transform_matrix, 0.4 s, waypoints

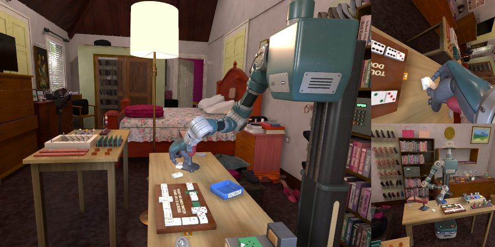R 409 -201 885, -14 -39 -91, 94 -35 1, 10, tips 15 29 124, 15 64 125, 7 44 64, -10 42 57, -22 41 52. Base. Camera 411 699 1217, -2 -99 -17, -100 2 3
matrix: 0.325 0.936 -0.139 0.409 0.849 -0.353 -0.392 -0.201 -0.416 0.010 -0.909 0.885; gripper: 0.010; thumb: 0.015 0.029 0.124; index: 0.015 0.064 0.125; middle: 0.007 0.044 0.064; ring: -0.010 0.042 0.057; little: -0.022 0.041 0.052
base: 0.000 0.000 0.000

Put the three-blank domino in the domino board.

matrix: -0.018 1.000 0.014 0.366 0.907 0.022 -0.421 -0.040 -0.421 0.005 -0.907 0.869; gripper: 0.000; thumb: 0.016 0.036 0.122; index: 0.016 0.057 0.124; ring: -0.011 0.041 0.058; little: -0.021 0.040 0.052
